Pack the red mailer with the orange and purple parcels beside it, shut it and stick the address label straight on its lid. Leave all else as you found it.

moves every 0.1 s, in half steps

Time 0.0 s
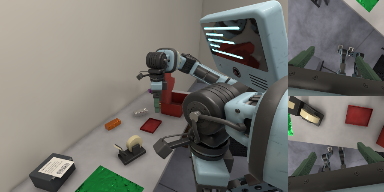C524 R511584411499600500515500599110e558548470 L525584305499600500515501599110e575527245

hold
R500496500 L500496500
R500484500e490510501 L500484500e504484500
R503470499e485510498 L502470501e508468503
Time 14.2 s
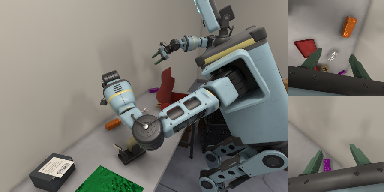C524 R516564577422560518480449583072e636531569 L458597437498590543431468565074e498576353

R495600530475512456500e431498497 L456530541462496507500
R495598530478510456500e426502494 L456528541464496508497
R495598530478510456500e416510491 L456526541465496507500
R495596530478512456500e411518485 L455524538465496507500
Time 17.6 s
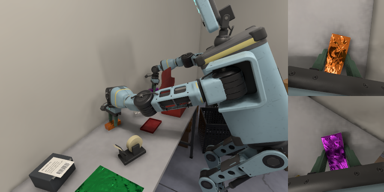C524 R512637589483598496479500598045e586561554 L439638453488599488428499569045e498576403

hold
R500498500 L500498500
R500478500e501478506 L500474500
R500452500 L500442500
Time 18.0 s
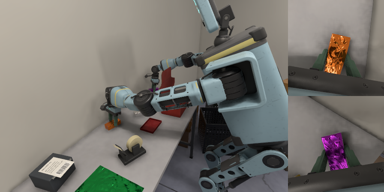C524 R512636589483598496478500598044e586560554 L439636453488599488428500569044e498575403

R500424500 L501412498e481462481
R502410501 L502400497e480454483
R500402500 L508392498498506499500
R503402499500502500500 L520396498498516499500
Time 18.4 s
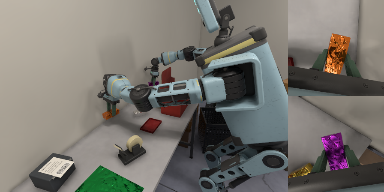C524 R512617589483598496479500598044e590548558 L440614453488599488429500570044e494566399

R526418495500512500500 L539426498500532500500
R555440492498524499500e574440532 L556460497500546500500
R578464487498534499500 L567484499500554500500
R590480483500542500500 L568490500500556500500
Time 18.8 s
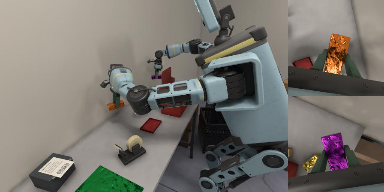C524 R523603587482598499495500600044e605536564 L451603453484598493455499589044e492566389

R596494482500544500500 L571498499498558499500e493498454
R595494479498542499500 L571496499498558499500e492486455
R597494480498542499500e601506516 L571496499499558497500e497494463
R596492482500544500500 L570496501501558498500e500502469
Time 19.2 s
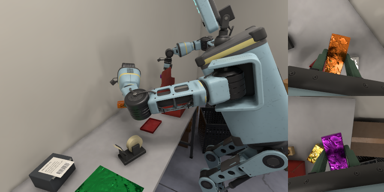C524 R544601583483598505528500596044e629534569 L466601453482598500497500600044e491565380

R584494486501538498500 L573498500501556498500
R567496487499530497500e566524501 L571498499500556500500
R540496492498518499500 L563496501500552500500
R515500498498508499500 L554496500498544499500
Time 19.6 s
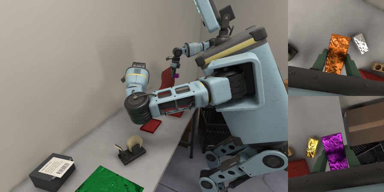C524 R559600580484598509549500587044e644538570 L482601453483598508539500592044e491566375

L533498499499528497500
L512500500
hold
hold
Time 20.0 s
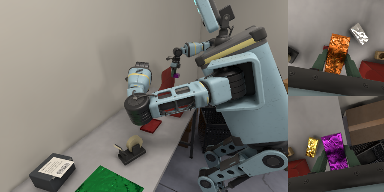C524 R559600580485599508550500586044e644538570 L486600453485599509550499587044e491566374

hold
B495501500
B483503500
B468505500
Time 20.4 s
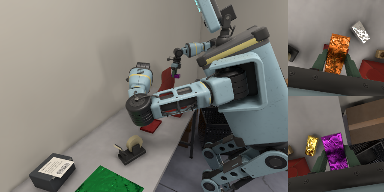C524 R562601578485599508550500587044e646538568 L489601451486599509550499587044e494566372

B455507500
L508494495501500503500 B447509500
B443509501
B445509501
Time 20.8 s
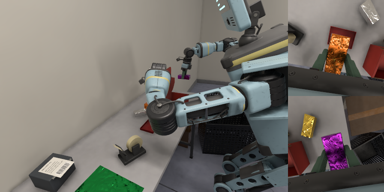C524 R582600562485599508550500587044e664538554 L509600435485598509550500587044e511566358

B451508500
B461506500
B473504500
B488502500
